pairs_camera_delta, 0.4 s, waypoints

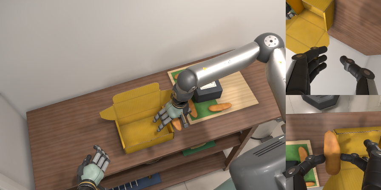R 133 104 1224, -5 51 86, -94 28 -21, 30, tips 0 -26 129, 23 78 145, 0 22 130, -23 78 145. L -182 225 1065, 0 -49 87, -83 49 27, 31, tips 0 25 145, 23 -23 146, 0 -23 146, -23 -23 146. Base. Camera 1226, -6 -51 -86

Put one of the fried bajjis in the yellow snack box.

R: position x=-96 y=+11 z=+14 rotation rx=-0.1 ry=+5.7 rz=-0.6 grip=-15 thumb thumb_x=+0 thumb_y=+6 thumb_z=-3 index index_x=+0 index_y=+0 index_z=+0 middle middle_x=+0 middle_y=-8 middle_z=-3 ring ring_x=+0 ring_y=+0 ring_z=+0 | L: position x=+0 y=+0 z=+0 thumb thumb_x=+0 thumb_y=+0 thumb_z=+0 index index_x=+0 index_y=+0 index_z=+0 middle middle_x=+0 middle_y=+0 middle_z=+0 ring ring_x=+0 ring_y=+0 ring_z=+0 | base forward=+0 left=+0 turn_left=+0.0
